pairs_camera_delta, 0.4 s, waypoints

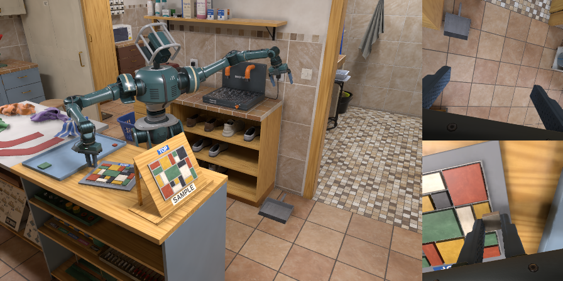R -607 124 1655, 0 90 44, -98 -9 19, 23. L 455 -366 2060, 36 81 45, 80 -3 -60, 110. Base. Camera 1756, 0 -90 -44

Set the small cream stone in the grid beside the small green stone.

R: position x=+97 y=-2 z=+4 rotation rx=+0.0 ry=+0.8 rz=+0.4 grip=-4 | L: position x=+0 y=+0 z=+0 | base forward=+0 left=+0 turn_left=+0.0
